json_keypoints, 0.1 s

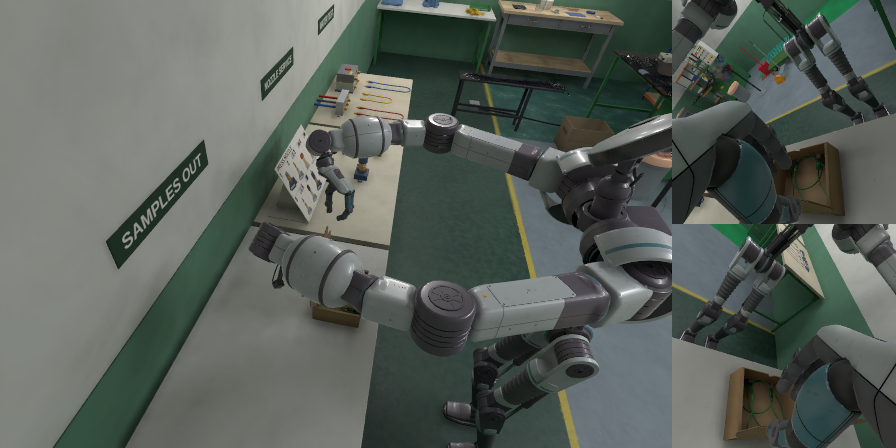R 770 -168 276, 9 24 -97, -89 46 3, 36, tips 22 30 153, 30 86 155, 6 86 154. L 773 167 273, 9 -24 -97, 88 47 -4, 36, tips 22 -30 153, 30 -86 155, 6 -86 154. Base. Camera 603 927 1166, 11 -75 -65, -98 -19 6
{"right": {"points": [758.8, -197.2, 391.8, 794.7, -181.3, 275.0, 745.2, -155.4, 276.7], "thumb": [21.6, 29.9, 152.9], "index": [29.6, 86.1, 154.5], "middle": [5.7, 86.4, 154.0]}, "left": {"points": [762.7, 195.8, 389.2, 797.8, 179.8, 272.2, 748.4, 153.7, 274.3], "thumb": [21.6, -29.8, 153.1], "index": [29.7, -86.1, 154.6], "middle": [5.7, -86.2, 154.3]}, "base": [0.0, 0.0, 0.000]}

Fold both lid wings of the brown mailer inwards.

{"right": {"points": [767.1, -192.9, 379.3, 804.9, -166.5, 265.0, 752.0, -148.2, 265.4], "thumb": [21.7, 30.3, 153.0], "index": [29.6, 86.3, 154.6]}, "left": {"points": [772.2, 191.4, 376.8, 807.8, 165.1, 261.8, 755.1, 146.8, 263.3], "thumb": [21.7, -30.0, 153.1], "index": [29.7, -85.4, 154.7], "middle": [5.5, -86.1, 154.4]}, "base": [0.1, -0.1, 0.000]}
